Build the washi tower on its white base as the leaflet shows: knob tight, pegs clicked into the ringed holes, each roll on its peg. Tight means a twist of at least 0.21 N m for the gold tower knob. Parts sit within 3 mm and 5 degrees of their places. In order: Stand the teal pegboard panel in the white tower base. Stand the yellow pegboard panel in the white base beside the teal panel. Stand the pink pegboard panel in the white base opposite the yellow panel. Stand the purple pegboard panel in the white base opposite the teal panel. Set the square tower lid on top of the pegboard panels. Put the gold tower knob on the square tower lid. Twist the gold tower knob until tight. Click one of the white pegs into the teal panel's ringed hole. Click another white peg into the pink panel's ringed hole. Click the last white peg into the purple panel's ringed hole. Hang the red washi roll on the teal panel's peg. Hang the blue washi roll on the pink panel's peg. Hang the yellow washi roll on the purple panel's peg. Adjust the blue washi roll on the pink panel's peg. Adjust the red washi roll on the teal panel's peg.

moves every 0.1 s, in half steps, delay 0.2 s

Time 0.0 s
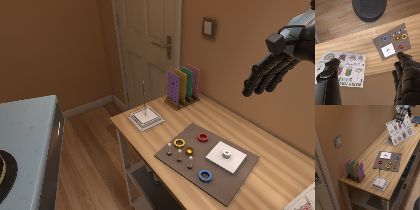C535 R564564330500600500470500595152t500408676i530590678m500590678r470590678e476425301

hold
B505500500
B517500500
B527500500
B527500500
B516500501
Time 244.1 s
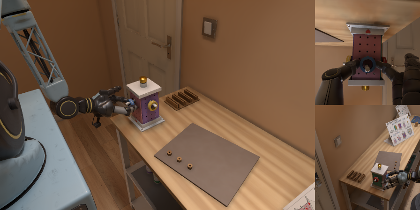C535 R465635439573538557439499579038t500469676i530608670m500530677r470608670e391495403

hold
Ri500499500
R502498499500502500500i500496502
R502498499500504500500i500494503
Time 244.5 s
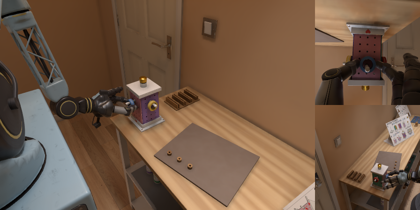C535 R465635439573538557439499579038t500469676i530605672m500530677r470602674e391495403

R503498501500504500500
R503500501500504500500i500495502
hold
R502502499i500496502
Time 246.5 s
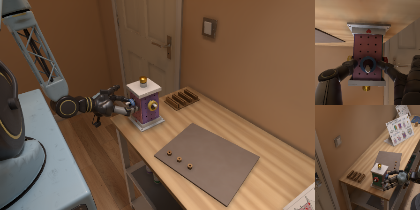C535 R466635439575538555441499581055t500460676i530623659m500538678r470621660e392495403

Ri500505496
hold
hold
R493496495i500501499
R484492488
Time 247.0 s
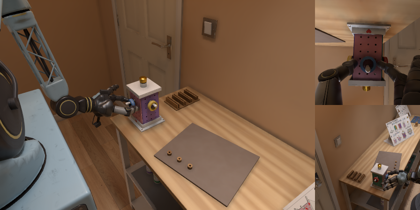C535 R466635439575538555441499581054t500460676i530624658m500538678r470624657e392495403

R472486479
R460482470
R445480460e457480469
R435478452t500498500m500502500e451478464
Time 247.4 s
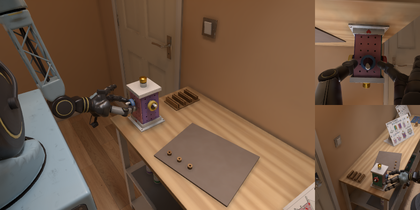C535 R463634436575538555441499581054t500460676i530625657m500538678r470624657e390493402

R428474447t500494500m500505500
R429472449t500491500m500509500
R439476454t500491500m500509500
R449482465
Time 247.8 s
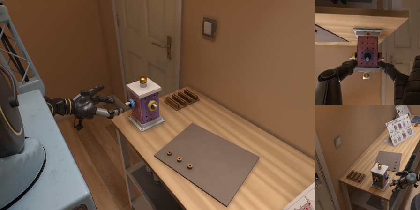C535 R449629427574538555441499581057t500459676i530625657m500539678r470624657e381488395

R465488476
R479492484
R489496493
hold
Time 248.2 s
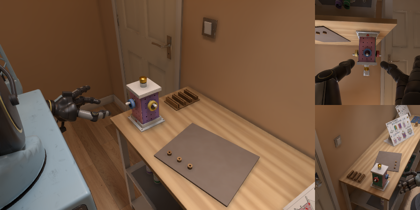C535 R438625419574538555441499581073t500451676i530625657m500548678r470624657e375483388

R500500500
hold
hold
R510504517498512501500t500504500m500497500
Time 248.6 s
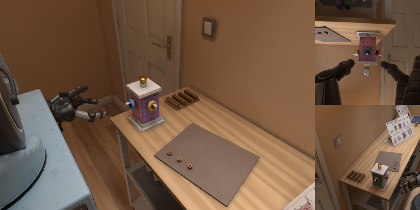C535 R437624418575538555441499581074t500451676i530625657m500548678r470624657e374483387

R521506536498526504500t500505500m500495500
R530506556497538506500
R532502567496548509500t500505500m500495500
R532496576497556511500t500505500m500495500
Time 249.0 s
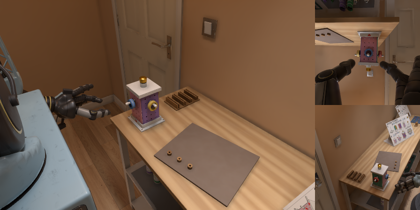C535 R440625423580540545452499587069t500453676i530625657m500545678r470624657e378482390

R531492581498558513500m500495500
R530490584499560514500i500498501m500495500r500499501
R530486584501560513500i500499500m500499500r500501500
R529486582503558512500t500502500m500497500r500500501
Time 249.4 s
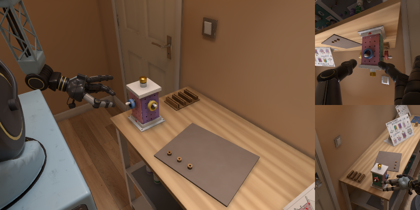C535 R446625438588547509490499600059t500458676i530625657m500540678r470624657e394481398

R530488580503558512500t500501500i500502499m500501500r500501500e584548546
R531492577504556511500m500500501e582558545
R532494576506554510500m500501500
R532500572507552508500
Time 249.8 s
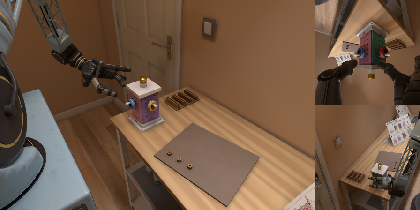C535 R452622455579555472534499594056t500459676i530625656m500538678r470625657e412488407

R535506565507550508500
R539516556506546506500
R541528539506540506500
R537536520506530503500
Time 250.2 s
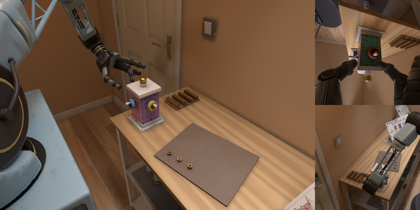C535 R458623469559561448567498574056t500459676i530624657m500539678r470625657e427504416

R530530499503516501500
R518520487
R510510485
R506506490
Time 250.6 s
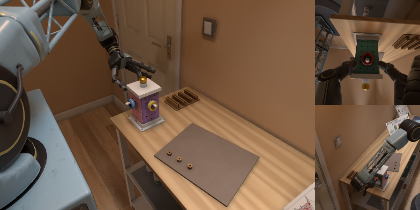C535 R465629473547564439580499560056t500459676i530624657m500539678r470625657e436518419

hold
hold
hold
hold
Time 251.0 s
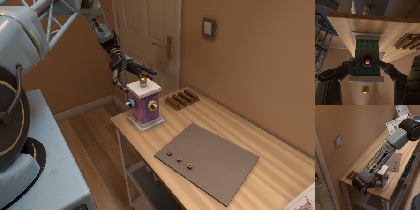C535 R466630471548564440579498561056t500459676i530624657m500539678r470625657e437518419

hold
R507506492t500501500m500499500
R513514483t500504499i500499501m500494499r500497502
R513514483t500501500i500500499m500499500r500500501
R509510488
R507508492i500502498
